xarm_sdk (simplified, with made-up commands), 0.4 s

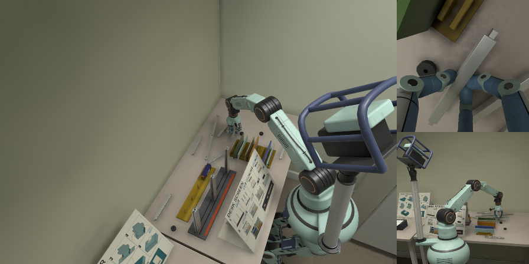R 414 -443 35, -4 0 -100, 100 -8 -4, 11, tips 0 -17 146, 7 9 143, -7 9 143. Base. Camera 229 728 1266, 24 -65 -72, -96 -27 -8
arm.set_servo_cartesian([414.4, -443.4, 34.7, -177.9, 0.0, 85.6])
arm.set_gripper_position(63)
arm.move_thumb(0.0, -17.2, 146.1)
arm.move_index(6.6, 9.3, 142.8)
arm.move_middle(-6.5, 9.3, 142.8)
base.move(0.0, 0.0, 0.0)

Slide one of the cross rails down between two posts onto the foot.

arm.set_servo_cartesian([415.0, -425.0, 131.6, -178.5, 0.0, 84.5])
arm.set_gripper_position(0)
arm.move_thumb(0.0, -1.1, 138.3)
arm.move_index(-2.7, -2.0, 135.6)
arm.move_middle(2.9, -1.7, 135.1)
